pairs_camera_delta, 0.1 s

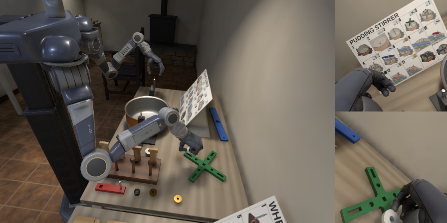R 106 189 797, -6 82 57, 100 7 -1, 16, tips 16 22 106, 18 62 108, 6 44 66, -10 42 59, -22 40 54. L -86 -257 1144, -7 90 42, -99 -10 4, 55, tips 15 -13 124, 24 -83 126, 6 -83 125, -10 -40 66, -22 -39 59. Base. Camera 696, 7 -82 -57

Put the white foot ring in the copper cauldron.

R: position x=-31 y=-37 z=+26 rotation rx=+0.1 ry=-1.2 rz=-0.7 grip=-3 thumb thumb_x=+0 thumb_y=+1 thumb_z=-1 index index_x=+1 index_y=-4 index_z=-1 middle middle_x=+0 middle_y=+0 middle_z=+0 ring ring_x=+0 ring_y=+0 ring_z=+0 little little_x=+0 little_y=+0 little_z=+0 | L: position x=-4 y=+9 z=+9 rotation rx=+0.1 ry=+0.3 rz=+0.7 grip=+5 thumb thumb_x=+0 thumb_y=+4 thumb_z=+0 index index_x=+0 index_y=-2 index_z=+0 middle middle_x=+1 middle_y=-2 middle_z=+0 ring ring_x=+0 ring_y=+0 ring_z=+0 little little_x=+0 little_y=+1 little_z=+0 | base forward=+0 left=+0 turn_left=+0.0
